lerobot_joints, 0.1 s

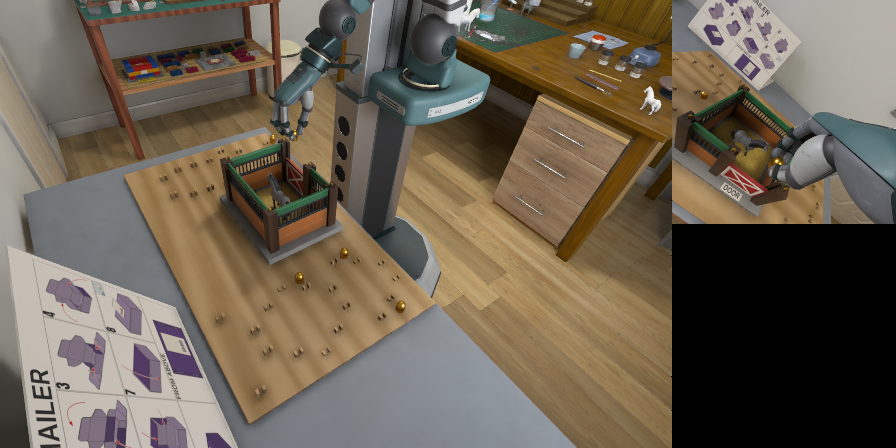R joints 88 2 139 2 3, 91 -416 190, 3 0 -100, 0 -100 0, 9, tips 15 35 124, 25 59 125, 7 60 125. Torso joints 607. Base. Camera 748 -786 653, -56 43 -70, 56 83 6
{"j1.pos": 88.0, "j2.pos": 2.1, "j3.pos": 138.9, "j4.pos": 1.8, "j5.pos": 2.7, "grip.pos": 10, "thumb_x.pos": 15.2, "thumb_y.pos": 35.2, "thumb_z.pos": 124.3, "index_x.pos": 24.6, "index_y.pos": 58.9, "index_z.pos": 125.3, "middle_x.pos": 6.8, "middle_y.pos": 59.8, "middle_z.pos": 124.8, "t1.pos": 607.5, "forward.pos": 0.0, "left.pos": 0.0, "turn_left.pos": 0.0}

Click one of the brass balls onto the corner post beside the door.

{"j1.pos": 93.7, "j2.pos": 2.7, "j3.pos": 139.5, "j4.pos": 0.5, "j5.pos": 2.2, "grip.pos": 0, "thumb_x.pos": 17.0, "thumb_y.pos": 47.0, "thumb_z.pos": 120.4, "index_x.pos": 23.3, "index_y.pos": 53.6, "index_z.pos": 124.1, "middle_x.pos": 6.5, "middle_y.pos": 54.8, "middle_z.pos": 122.9, "t1.pos": 607.5, "forward.pos": 0.1, "left.pos": 0.0, "turn_left.pos": 0.0}
